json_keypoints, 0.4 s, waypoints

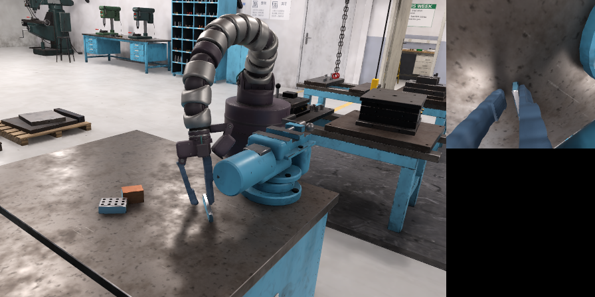R 629 227 858, 10 28 -95, -74 67 12, 28. Camera 1396 824 1371, -76 -55 -34, -60 80 5
{"arm": {"points": [616.8, 193.5, 972.7, 646.5, 211.2, 855.3, 610.9, 243.5, 861.1]}}

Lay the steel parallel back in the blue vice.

{"arm": {"points": [615.8, 196.2, 988.7, 644.6, 213.2, 871.0, 609.0, 245.5, 876.9]}}
